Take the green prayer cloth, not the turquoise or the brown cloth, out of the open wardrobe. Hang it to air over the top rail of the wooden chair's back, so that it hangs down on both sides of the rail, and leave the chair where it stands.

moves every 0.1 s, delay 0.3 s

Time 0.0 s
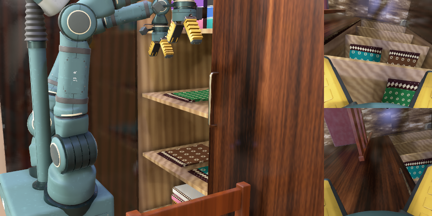C512 R518507524500600500450500586087e444493500 L500523615500600500449500586087e420501606

hold
R499500496500501500500 L500503503
R497500489500503500500 L501508508501500498500
R493500476500505500500 L502516518502500496500
R489500464500508500500 L502524527503500495500
R487500455500511500500 L502531534504500494500
R487500452500511500500e482500504 L503532536504500493500
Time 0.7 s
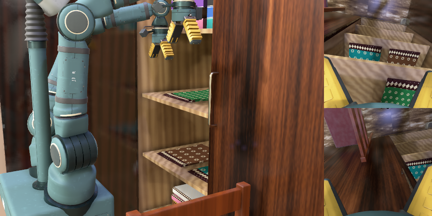C512 R517507521500600500452500588087e443493500 L500526617502600501450500586087e419501607

R487500450499511500500e486500505 L504533537504500492500
R487500450499512501500e490500502 L504533536504500492500
R486500449499512501500e493500500 L504533537504500493500
R486500448499512500500e495501499 L505533538504500493500
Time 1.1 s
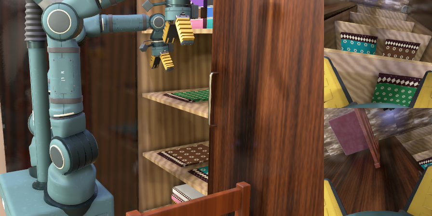C512 R512507501500600501466499594087e435493499 L501539632511599507449500586087e414501611

R486500449499512500500e499501498 L508530538504500493500
R487500451499511500500e502500496 L511526538503500495500
R488500453500511501500e504499494 L515522539503500496500
R489500457500510501500e506500493 L519519540502500497500
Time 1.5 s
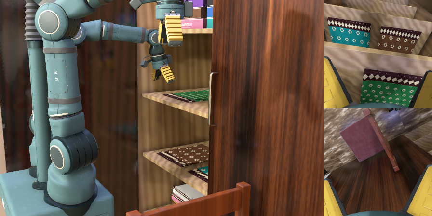C512 R506507479500600500483500599087e431493499 L503554648521597512449500586087e412502615

R492500468499507500500 L523515539501500498500
R494500480499505500500 L526513540
R497500490 L525511538
L523509534
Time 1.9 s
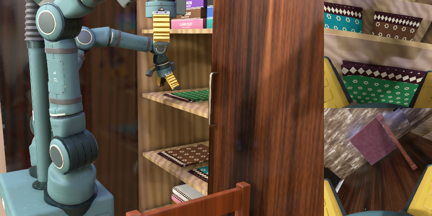C512 R501507461500600501497499600087e433493497 L509562663526595515450500586087e419507621

L518506525
L511504516
L506502508
hold
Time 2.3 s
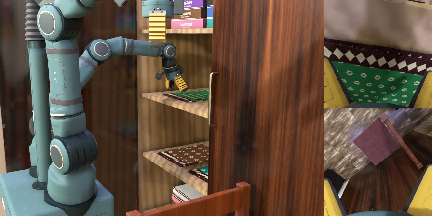C512 R500507456500600500502500600087e434493496 L519567680526595515450500586087e434520628

hold
hold
L501504501
L503511503
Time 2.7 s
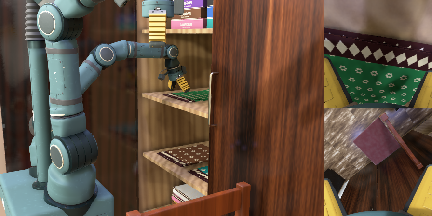C512 R500507456500600500502500600087e434493496 L522568684527595515450500586087e438525631

L504516504
L504517504
L503514503
L502510501
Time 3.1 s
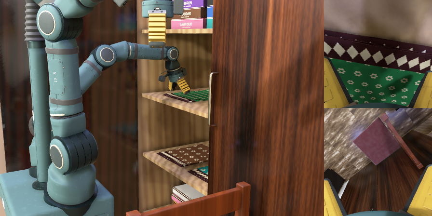C512 R500507456500600500502500600087e434493496 L523571685527595516450500586087e439525631

L501507500
L500506501500500500481
L500505501
L501505501500500500490
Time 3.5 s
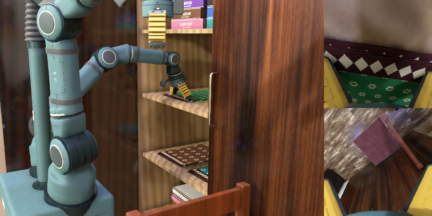C512 R500507456500600500502500600087e434493496 L524576686527595516450500586087e440527632

L501503501500500500490
L500503500500500500490
L501505500499500501490
L501504500499500501490
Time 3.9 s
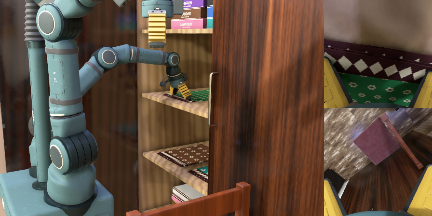C512 R500507455500600500502500600087e434493496 L524576686527595516450500586087e440528632

L501503500500501500490
L501502500
L500505501500500500490
L500505501499500501490
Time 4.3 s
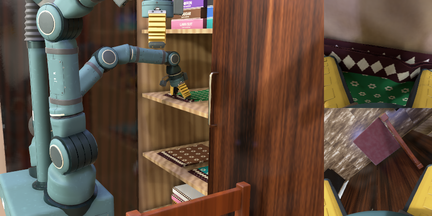C512 R500507455500600500502500600087e434493496 L524575686527595516450500586079e440528632

L501506500499500501490
L501506501500500501490
L501507500500500500490
L501506501500500500490
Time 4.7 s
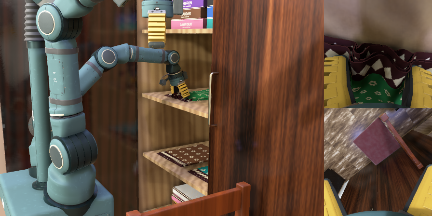C512 R499507455500600500502500600087e434493496 L524574686527595516450500587067e440527632

L501506501499500501490
L501506501499500501490
L501505501500500500490
L501505500500500500490
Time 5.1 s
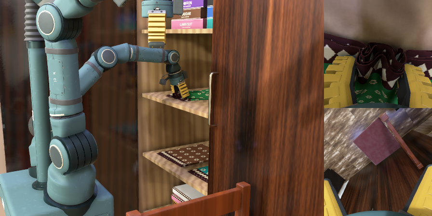C512 R499507455500600500502500600087e434493496 L524574686527595516450500587052e440527632

L501505500500500500490
L501505500500500501490
L500504501500500501490
L501504501499500500490
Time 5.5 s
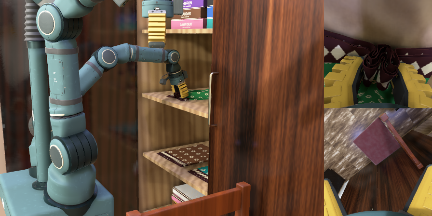C512 R499507455500600500502500600087e434493496 L524573686527595516450500586036e440527632

L500504501499500500490
L500504500500500500490
L501504500500500500493
L501504500500500501493
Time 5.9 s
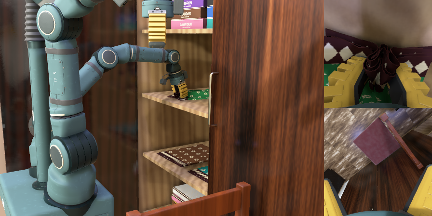C512 R500507455500600500502500600087e434493496 L524573686527595516450500586020e440528632

hold
hold
L500504500
hold
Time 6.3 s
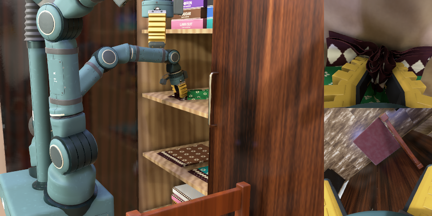C512 R500507455500600500502500600087e434493496 L524574686527595516450500586010e441528632

hold
L498500499
L495494497
L489486492500501500500
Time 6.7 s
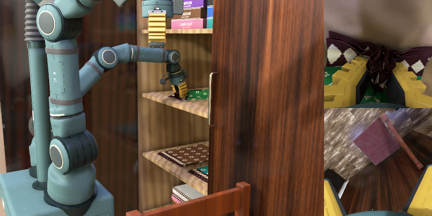C512 R500507455500600500502500600087e434493496 L524574686527595516450500586010e441527632

L484479485
L480481474500503500500
L478487464500504501500
L476491457499505502500
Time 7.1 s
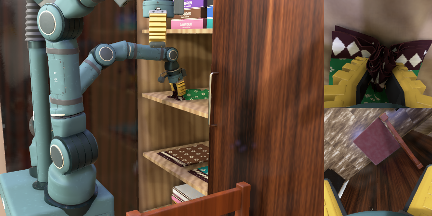C512 R500507456500600500502500600087e434493496 L521570684527595516450500587010e438524631

L476492454499506502500
L477493453499506502500
L479492451500507502500
L482491451500508502500
